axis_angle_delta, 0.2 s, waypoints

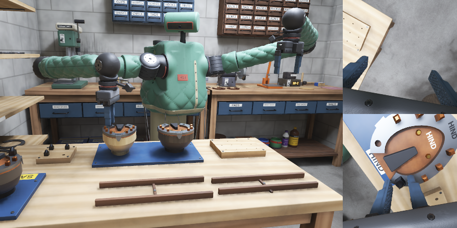R 577 -579 947, 0 0 -100, 86 -51 0, 28. L 734 147 1141, 0 0 -100, 0 100 0, 110. Base. Camera 1479 -758 1198, -87 42 -24, 43 90 2

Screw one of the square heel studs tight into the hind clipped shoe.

right position: 0.1 0.0 0.0; rotation: 0.01 0.01 1.00 13.0
left position: 0.0 0.0 0.0
base: 0.0 0.0 0.0
